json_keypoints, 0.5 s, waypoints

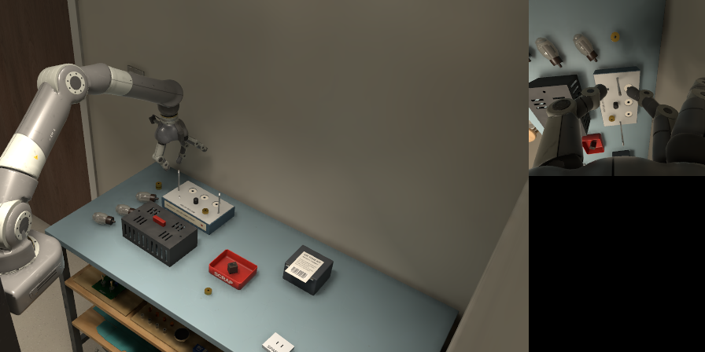R 756 -67 175, 6 -3 -100, 93 -37 7, 33, tips 0 -29 176, 30 124 158, 0 27 178, -30 124 157. Base. Camera -629 -861 1272, 77 25 -58, 37 -93 9
{"arm": {"points": [748.8, -64.0, 294.7, 731.4, -57.3, 173.1, 781.0, -76.9, 176.7], "thumb": [0.0, -29.2, 176.1], "index": [30.3, 123.7, 157.9], "middle": [0.0, 27.5, 178.3], "ring": [-30.3, 124.2, 157.3]}, "base": [0.0, 0.0, 0.000]}

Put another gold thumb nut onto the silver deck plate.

{"arm": {"points": [780.2, 14.0, 212.5, 762.4, 18.6, 90.9, 813.8, 4.8, 94.6], "thumb": [0.0, -29.1, 176.1], "index": [30.3, 125.1, 157.0], "middle": [0.0, 27.6, 178.6], "ring": [-30.3, 124.5, 157.0]}}
